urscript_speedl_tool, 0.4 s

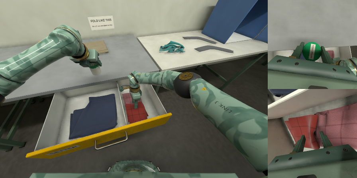R 5 566 327, 0 96 -29, -26 28 92, 50. L -223 298 429, -1 82 57, 100 0 1, 55. Base. Head 0 50. Camera 1277, 0 77 64, 100 0 0

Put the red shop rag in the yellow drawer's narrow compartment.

speedl(in_tool([0.002, 0.016, -0.037, -0.15, -0.01, -0.01]), a=5) # right
rq_move(139) # right
speedl(in_tool([0.000, 0.000, 0.000, 0.00, 0.00, 0.00]), a=5) # left
rq_move(140) # left
set_base([0.000, 0.000, 0.000])
set_head([0.00, 0.00])
